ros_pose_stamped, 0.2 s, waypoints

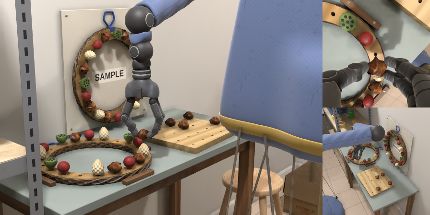R 577 -11 97, -3 0 -100, -84 -55 2, 28, tips 0 -26 176, 15 25 178, -15 25 178. Base. Camera -429 1027 546, 65 -72 -25, -75 -67 0
pose: {position: {x: 0.5771, y: -0.0109, z: 0.0969}, orientation: {x: 0.879, y: -0.476, z: -0.012, w: 0.005}}
gripper: {position: 0.0283}
thumb: {thumb_x: 0.0000, thumb_y: -0.0257, thumb_z: 0.1764}
index: {index_x: 0.0152, index_y: 0.0253, index_z: 0.1777}
middle: {middle_x: -0.0152, middle_y: 0.0249, middle_z: 0.1776}
base: {forward: 0.0000, left: 0.0000, turn_left: 0.000}

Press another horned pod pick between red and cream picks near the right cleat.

pose: {position: {x: 0.5844, y: -0.0155, z: 0.0790}, orientation: {x: 0.879, y: -0.477, z: -0.012, w: 0.006}}
gripper: {position: 0.0134}
thumb: {thumb_x: 0.0000, thumb_y: -0.0101, thumb_z: 0.1713}
index: {index_x: 0.0152, index_y: 0.0141, index_z: 0.1742}
middle: {middle_x: -0.0152, middle_y: 0.0135, middle_z: 0.1740}
